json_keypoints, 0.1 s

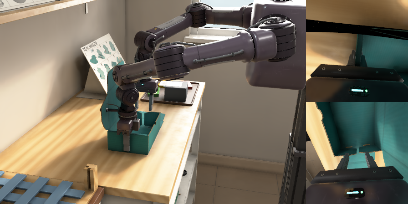R 540 -103 953, 0 4 -100, 100 -3 0, 50. L 541 131 884, 1 0 -100, 2 -100 0, 9. Base. Camera 183 1295 1534, 21 -91 -36, -97 -23 2
{"right": {"points": [540.0, -107.3, 1073.1, 504.7, -101.8, 953.3, 574.6, -103.8, 953.0]}, "left": {"points": [540.7, 131.3, 1003.6, 541.7, 116.5, 883.7, 541.2, 145.7, 883.6]}, "base": [0.0, 0.0, 0.000]}

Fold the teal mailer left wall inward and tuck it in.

{"right": {"points": [530.4, -118.4, 1090.2, 515.8, -111.8, 970.3, 545.3, -116.5, 970.2]}, "left": {"points": [540.6, 132.2, 1000.6, 541.4, 119.7, 880.6, 540.9, 144.1, 880.6]}}
